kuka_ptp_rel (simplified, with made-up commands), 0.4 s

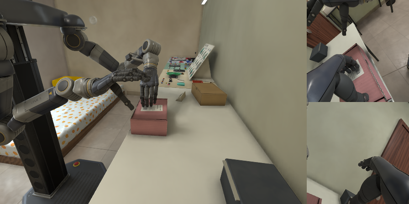R joints 7 -8 -23 123 -49 -23 41, 512 -140 980, 88 -3 -47, 47 -1 88, 96, tips 15 -12 123, 21 106 124, 4 106 125, -12 106 121, -28 104 102. L joints 19 56 -47 82 67 -94 -41, 497 36 885, 0 7 -100, -9 99 7, 70, tips 15 -4 124, 21 -89 125, 4 -89 125, -12 -89 122, -27 -92 108. Torso joints 504. Base. Camera 636 -590 1149, -15 91 -39, 99 17 1

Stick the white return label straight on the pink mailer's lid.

R: PTP_REL {A1 -0.01, A2 -0.10, A3 -0.02, A4 0.09, A5 -0.10, A6 0.02, A7 0.05}
L: PTP_REL {A1 5.45, A2 1.75, A3 4.03, A4 4.24, A5 1.95, A6 -5.17, A7 3.85}
L: GRIP(96.0)
L: SET_thumb({thumb_x -0.1, thumb_y 15.8, thumb_z -1.1})
L: SET_index({index_x -0.2, index_y -13.9, index_z 0.0})
L: SET_middle({middle_x -0.1, middle_y -16.4, middle_z 0.0})
L: SET_ring({ring_x 0.0, ring_y -14.7, ring_z 0.1})
L: SET_little({little_x -1.0, little_y -12.5, little_z -6.3})
